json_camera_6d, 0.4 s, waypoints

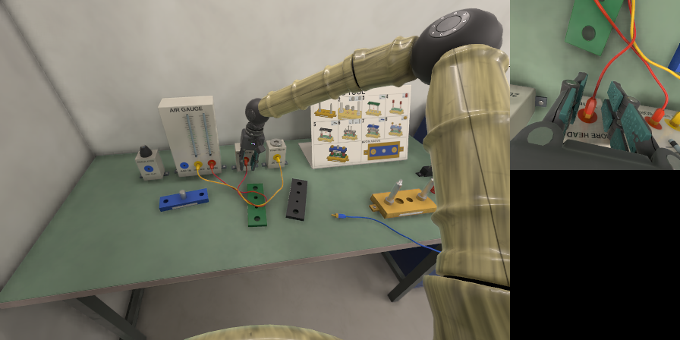R -31 -27 871, -18 74 65, -98 -5 -22, 34. Base. Camera 621, 0 -77 -64
{"arm": {"position": [-0.031, -0.027, 0.871], "rotation": [0.129, 0.676, -0.725, -0.975, -0.046, -0.216], "gripper": 0.034}, "base": [0.000, 0.000, 0.000]}

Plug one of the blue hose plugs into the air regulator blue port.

{"arm": {"position": [0.022, -0.018, 0.806], "rotation": [0.288, 0.746, -0.601, -0.947, 0.130, -0.293], "gripper": 0.034}, "base": [0.000, 0.000, 0.001]}
